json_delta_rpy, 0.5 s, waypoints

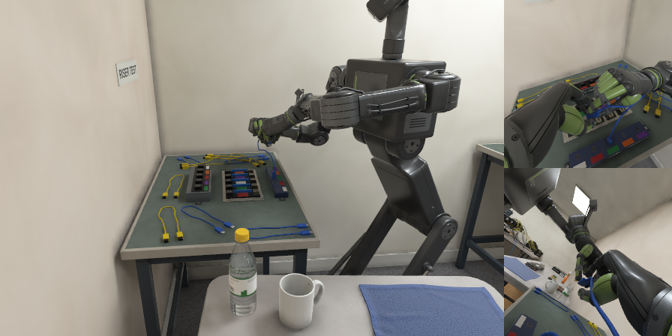R 358 -232 196, 22 85 -48, 4 48 88, 15, tips 15 25 125, 15 68 126, 7 44 74, -10 40 66, -21 39 60. L 364 -213 198, -8 -50 -86, -94 31 -10, 12, tips 14 -32 124, 24 -59 126, 7 -59 125, -10 -43 56, -22 -42 51. Base. Camera 862 927 553, -33 -88 -35, -94 35 -1

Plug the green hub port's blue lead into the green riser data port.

{"right": {"grip": 0.02, "thumb": {"thumb_x": 0.1, "thumb_y": 9.2, "thumb_z": 0.1}, "index": {"index_x": 0.0, "index_y": -10.3, "index_z": 0.1}, "middle": {"middle_x": 0.0, "middle_y": 0.0, "middle_z": 0.1}, "ring": {"ring_x": 0.0, "ring_y": 0.0, "ring_z": -0.2}, "little": {"little_x": -0.7, "little_y": 0.0, "little_z": -0.7}}, "left": {"position": {"x": -0.3, "y": -0.6, "z": -0.9}, "rotation": {"roll": 0.2, "pitch": -0.2, "yaw": 0.2}, "grip": 0.00, "thumb": {"thumb_x": 1.3, "thumb_y": -13.2, "thumb_z": -4.2}, "index": {"index_x": -0.9, "index_y": 4.9, "index_z": -1.5}, "middle": {"middle_x": -0.8, "middle_y": 6.5, "middle_z": -2.8}, "ring": {"ring_x": -0.2, "ring_y": -0.3, "ring_z": -0.3}, "little": {"little_x": 0.8, "little_y": 1.3, "little_z": 0.6}}, "base": {"forward": -0.2, "left": 0.3, "turn_left": 0.0}}
